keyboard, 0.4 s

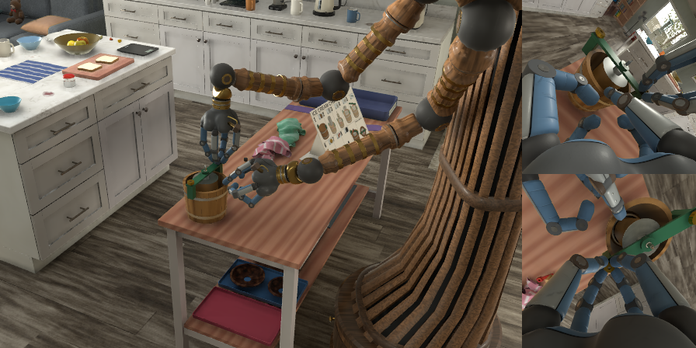R -124 888 1645, -5 99 -9, -97 -3 24, 15, tips 0 -15 180, 16 0 178, 0 19 180, -18 1 179. L -89 927 1552, -92 31 24, -30 -95 8, 15, tips 0 0 179, 34 0 132, 0 -34 132, -34 0 132. Base. Camera 1714, 1 50 87, 100 -2 0

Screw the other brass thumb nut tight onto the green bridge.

R> k1 e9 l1 x14 thumb 0 -3 1 index 4 0 2 middle 0 3 3 ring -5 0 3 L> x14 thumb 0 1 0
